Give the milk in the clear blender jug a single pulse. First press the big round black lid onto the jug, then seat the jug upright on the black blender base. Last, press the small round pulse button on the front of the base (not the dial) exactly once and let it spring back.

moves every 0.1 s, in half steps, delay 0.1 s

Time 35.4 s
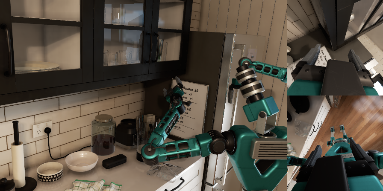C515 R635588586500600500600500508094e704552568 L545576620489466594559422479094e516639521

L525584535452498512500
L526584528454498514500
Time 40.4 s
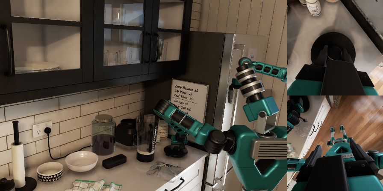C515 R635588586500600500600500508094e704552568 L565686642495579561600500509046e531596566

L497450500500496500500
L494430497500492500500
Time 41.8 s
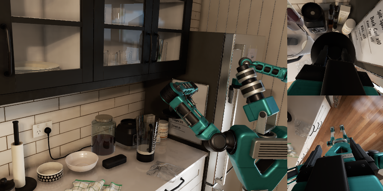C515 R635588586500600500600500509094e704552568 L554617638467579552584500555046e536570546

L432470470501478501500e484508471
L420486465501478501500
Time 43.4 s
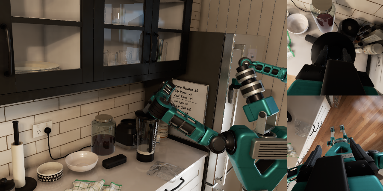C515 R635588586500600500600500508094e704552568 L512618619450579535557500582046e522584529

L499508499
L499516499
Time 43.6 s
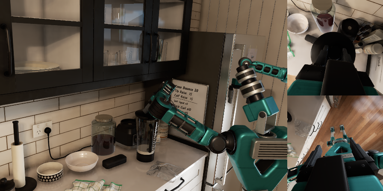C515 R635588586500600500600500508094e704552568 L512618619450579535557500582046e522584529

L500522500
L500526500
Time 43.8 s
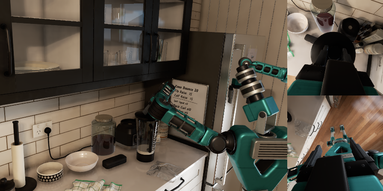C515 R635588586500600500600500508094e704552568 L511620619450579535557500582046e522585529

L500528500
L500528500
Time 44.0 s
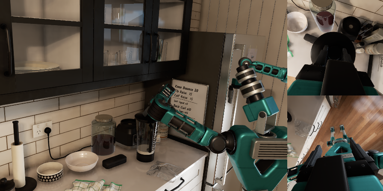C515 R635588586500600500600500508094e704552568 L511623619449579535558500582046e521586529

L499536499
L499544499
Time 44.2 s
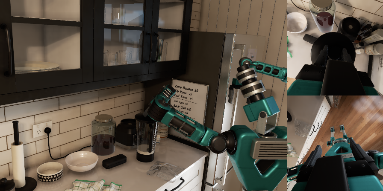C515 R636588585500600500600500509094e704552568 L512623619448577537557500582046e521587528

L497544500
hold
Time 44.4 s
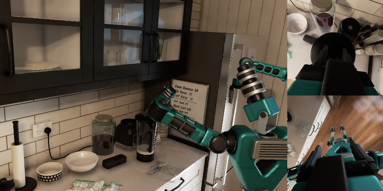C515 R636588585500600500600500509094e704552568 L512623619447576538558500582046e521587528

hold
L497538500
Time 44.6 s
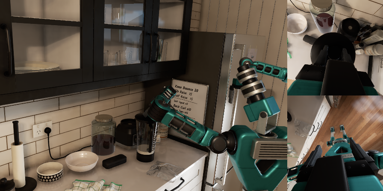C515 R636588585500600500600500508094e704552568 L512623619447576538557500582046e521587528

L497530500
L497520500
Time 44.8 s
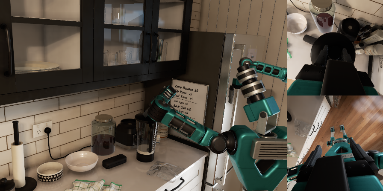C515 R636588585500600500600500508094e704552568 L512623619447576537557500582046e521587528

L497510500
L497502500
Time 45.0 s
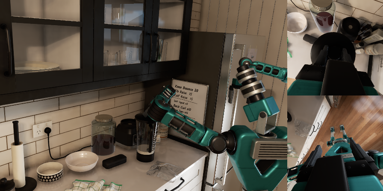C515 R635589585500600500600500508094e704552568 L512623619449578536557500582046e521587528

L497496500
L497494500
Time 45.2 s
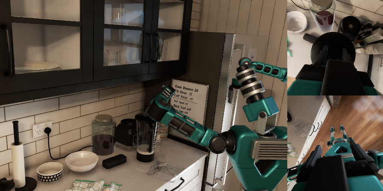C515 R635588586500600500600500508094e704552568 L512623619450579535558500582046e521587528

hold
hold
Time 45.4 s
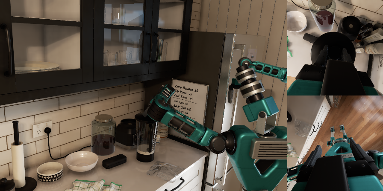C515 R635588586500600500600500508094e704552567 L511623619450579535558500582046e521587528

hold
L501494499501500501510
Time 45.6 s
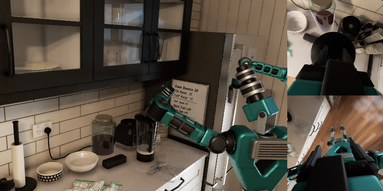C515 R635588586500600500600500508094e704552567 L511623619450579535558500582046e521587528

hold
hold
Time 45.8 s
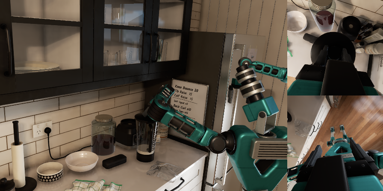C515 R635588586500600500600500508094e704552567 L511623619450579536558499582050e521587528

hold
L503500497
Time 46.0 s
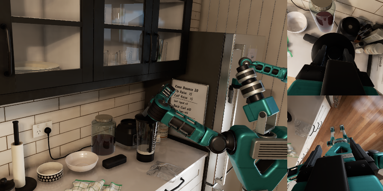C515 R635588585500600500600500509094e704552567 L512622619450579536558499582056e521587528

L508490494
L518476487
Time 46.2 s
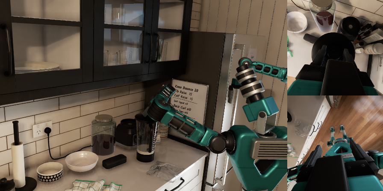C515 R635588586500600500600500508094e704552568 L512622618450579536557500582056e521586528

L527464481499498501500
L531470474500492503500
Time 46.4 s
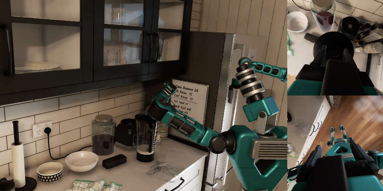C515 R635588586500600500600500508094e704552568 L514618617450579536557500582056e522586527

L533488468501482504500
L535506464502474507500
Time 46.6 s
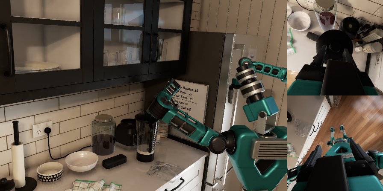C515 R635588586500600500600500508094e704552568 L518616614447578534554500584056e523583526

L536518463502468507500e512478511
L537522458502466507500
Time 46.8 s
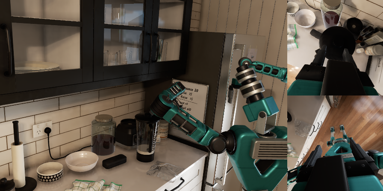C515 R635588586500600500600500509094e704552568 L522617609441576528544501590056e524581526

L536524457503466508500
L537526458503464508500
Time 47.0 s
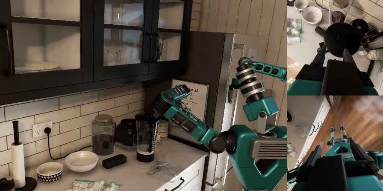C515 R635588586500600500600500509094e704552568 L526619605436574521532501595056e526578528

L539526457502464507500
L533532463502468507500
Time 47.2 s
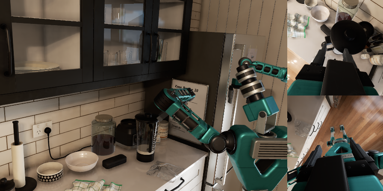C515 R635588586500600500600500508094e704552568 L530622600431571512518501598056e528575530

L525544468503472508500
L514560477503478508500
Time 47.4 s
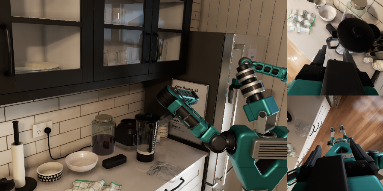C515 R635588586500600500600500508094e704552568 L534626596428569505506500600056e531572534

L501574487503484506500
L494586494503488506500
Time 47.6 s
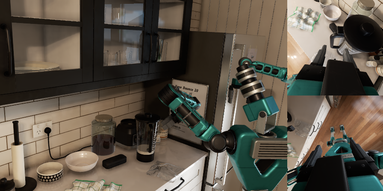C515 R635588586500600500600500508094e704552568 L535633593425566500499499600056e533571538

L491592497503490506500
L490590496503490506500
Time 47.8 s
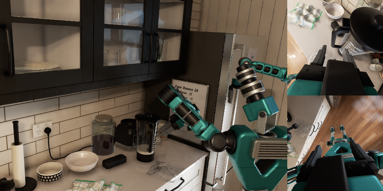C515 R635588586500600500600500508094e704552568 L534643593424564497494498600056e533572544

L491584497504490504500
L493568499504492504500
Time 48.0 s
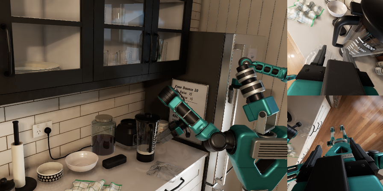C515 R635588586500600500600500508094e704552568 L533653592422563495490496599056e534575551

L496546499503496503500
L497524500501498501500
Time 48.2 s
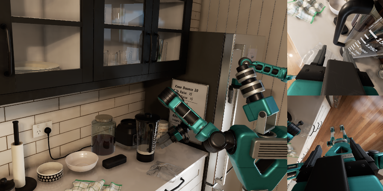C515 R635588586500600500600500509094e704552568 L532660592421561493487495599056e535578556

L499508499
L500502500
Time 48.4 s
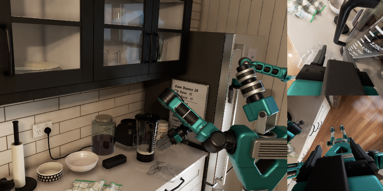C515 R635588586500600500600500508094e704552568 L532662592421561493487494599056e535580558

L500500500
hold
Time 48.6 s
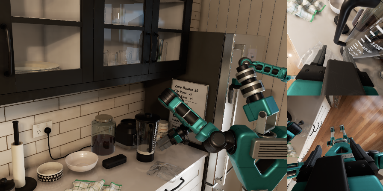C515 R635588586500600500600500508094e704552568 L532662592421561493487494599056e535580559

hold
L490502499500500500491
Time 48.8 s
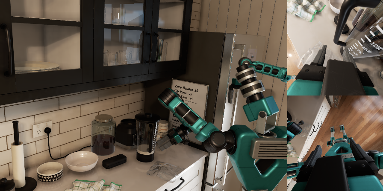C515 R635588586500600500600500508094e704552568 L532662592421561493487494599056e535580558

L480506498
L467510496500502500500
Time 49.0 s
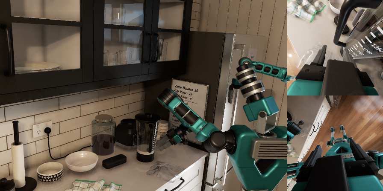C515 R635588586500600500600500508094e704552568 L530663592421561493487494599056e534580558

L456514494
L453512494
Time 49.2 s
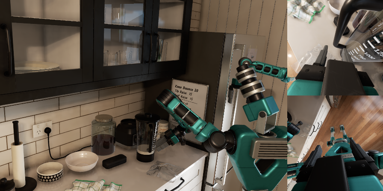C515 R635588586500600500600500508094e704552568 L526664592421561494488494599047e533581556

L457510495
L463506495
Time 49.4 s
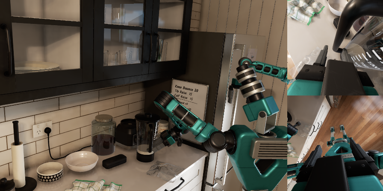C515 R635588586500600500600500508094e704552568 L521665591421561494488494599047e530582553

L466502495
L473502496
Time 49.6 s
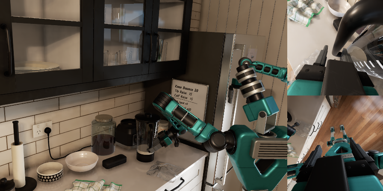C515 R635588586500600500600500508094e704552568 L517666591421561494488494599047e528583550

L480502498
L489500500
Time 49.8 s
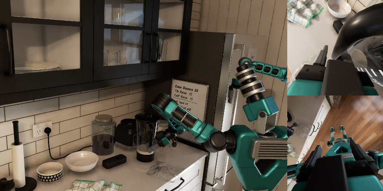C515 R635588586500600500600500508094e704552568 L514666590421561494488494599047e527584548

hold
hold
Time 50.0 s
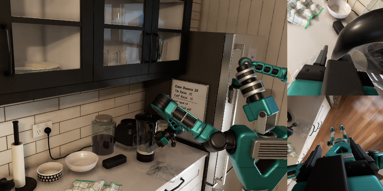C515 R635588586500600500600500508094e704552568 L513666590421561494488494599047e526584547

hold
L501500499500500500460
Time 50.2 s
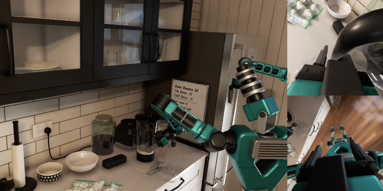C515 R635588586500600500600500508094e704552568 L513666590421561494488494599047e526584547

L501500499500500500460
L500500500500500500460
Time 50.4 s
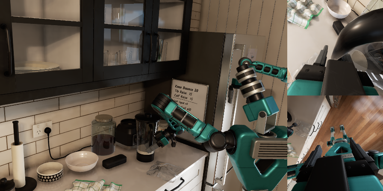C515 R635588586500600500600500508094e704552568 L513666590421561494488494599047e526584547

L500500500500500500460
L500500500500500500464
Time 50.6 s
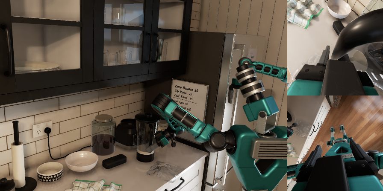C515 R635588586500600500600500508094e704552568 L513666590421561494488494599032e526584547

hold
hold
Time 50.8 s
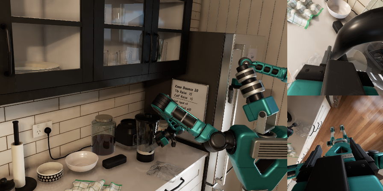C515 R635588586500600500600500508094e704552568 L513666590421561494488494599025e526584547

hold
L500494500503500500500
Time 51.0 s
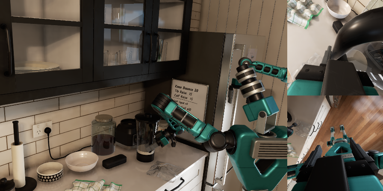C515 R635588586500600500600500508094e704552568 L513666590421561494488494599025e526584547

L500486500507500501500
L499476501511500503500
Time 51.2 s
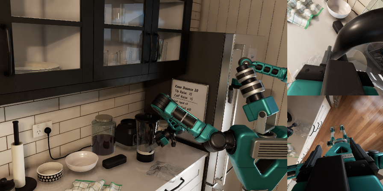C515 R635589586500600500600500508094e704552568 L513666590421561494488494599025e526584547

L499466504513500504500
L499458507514500505500
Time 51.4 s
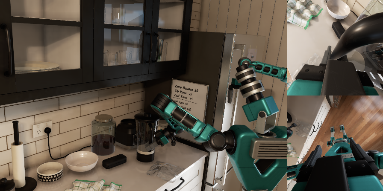C515 R635588586500600500600500508094e704552568 L512664590421561496488492599027e526584545

L500452508513500504500
L499454510511500503500
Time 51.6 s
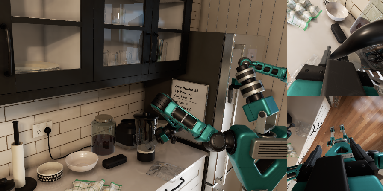C515 R635588586500600500600500508094e704552568 L512659591420560497488489599030e526582542

L499462510513500504500
L499474507
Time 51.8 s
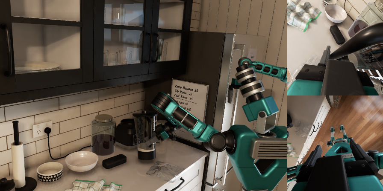C515 R635588586500600500600500508094e704552568 L512655592420560499488487598032e526581540

L501486504509500503500
L501492501510500501500
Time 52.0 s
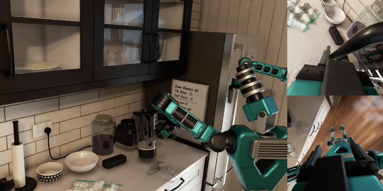C515 R635588586500600500600500508094e704552568 L512654592420560499488486598032e526580539

L503494500510500501500
hold
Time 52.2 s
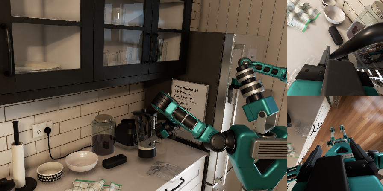C515 R635589586500600500600500508094e704552568 L512654592420560500488484598032e526580538

hold
L503494503507500501500
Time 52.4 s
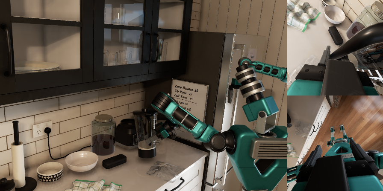C515 R635588586500600500600500509094e704552568 L512654592420560500488484598032e526580538

L501490501511500503500
L501482501516502507500
